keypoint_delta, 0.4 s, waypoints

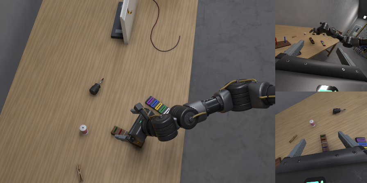R -135 1289 615, -69 62 38, 48 0 87, 110. L 160 1158 213, -49 7 87, 86 -13 49, 110. Camera 1429, -6 86 50, 100 7 0

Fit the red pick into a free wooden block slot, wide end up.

done
